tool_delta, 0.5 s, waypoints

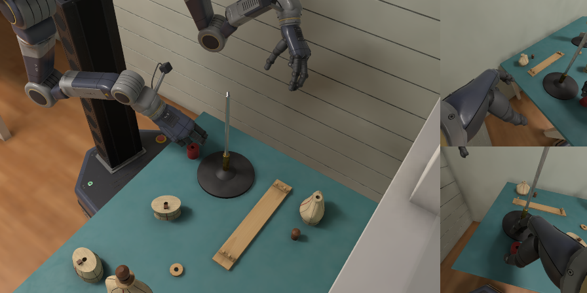R -69 912 819, 31 88 35, 75 0 -66, 51, tips 14 14 124, 23 80 126, 6 80 125, -10 40 66, -22 39 60. L 174 789 921, -34 91 -26, -61 0 80, 92, tips 15 7 124, 23 -100 125, 7 -100 125, -10 -40 66, -21 -39 60. Base. Camera 989, 1 77 64, 100 -1 0

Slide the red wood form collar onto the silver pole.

R457509476500500500499t500500500i500500500m500500500r500500500l500500500 L500500500500500500501t501501500i500500500m500499500r500500500l500500500 B500500500
